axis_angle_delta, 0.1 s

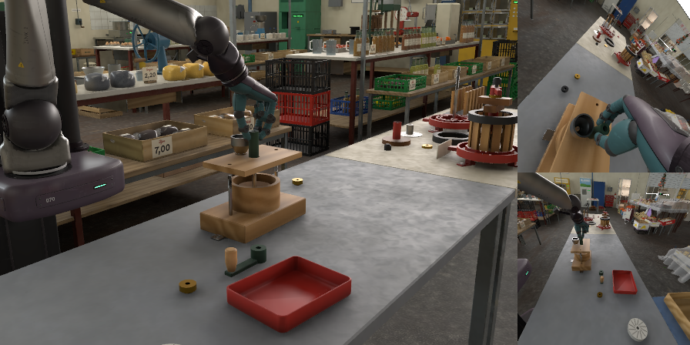R 425 303 202, 0 0 -100, 21 98 0, 13, tips 16 33 124, 23 59 125, 7 61 125, -10 42 56, -22 41 52. Base. Camera 1155 -554 446, -62 74 -28, 77 64 -1

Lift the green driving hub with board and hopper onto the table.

position: 0.1 0.0 5.0; rotation: -0.43 0.86 -0.29 0.1; gripper: 0.0; thumb: 0.1 1.8 -0.6; index: -0.2 -1.0 -0.4; middle: -0.1 -0.9 -0.4; ring: 0.0 0.0 0.0; little: 0.0 0.0 0.0
base: 0.0 0.0 0.0
